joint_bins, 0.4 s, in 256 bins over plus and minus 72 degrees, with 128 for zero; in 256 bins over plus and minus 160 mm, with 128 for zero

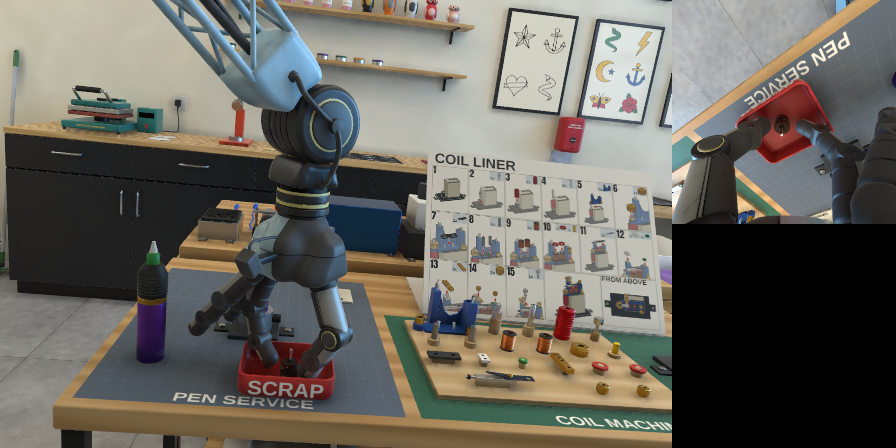R joints 40 57 38 89 -43 49 -111, 776 -203 32, 0 0 -100, -58 82 0, 33, tips 0 -30 176, 30 121 160, 0 26 178, -30 121 160. Torso joints 566. Base. Camera 579 -751 334, 39 89 -22, 92 -38 11

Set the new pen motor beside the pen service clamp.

128 127 129 128 129 129 128 54 128 128 128 128 129 127 128 128 128 128 128 128 128 128 128 128
